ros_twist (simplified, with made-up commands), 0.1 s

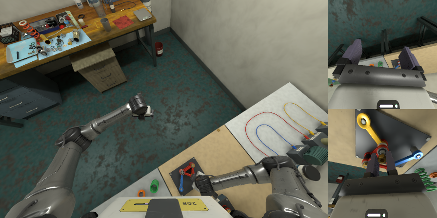R 53 -207 97, -1 0 -100, -86 50 1, 20. L 432 121 266, 0 0 -100, 0 -100 0, 94. Base. Camera 216 -1 928, 37 0 -93, -1 -100 0

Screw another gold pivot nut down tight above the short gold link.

right_twist: {linear: {x: 0.001, y: 0.004, z: -0.041}, angular: {x: 0.00, y: 0.00, z: 0.00}}
right_gripper: {position: 0.012}
left_twist: {linear: {x: 0.000, y: 0.000, z: 0.000}, angular: {x: 0.00, y: 0.00, z: 0.00}}
left_gripper: {position: 0.094}
cmd_vel: {linear: {x: 0.000, y: 0.000}, angular: {z: 0.00}}
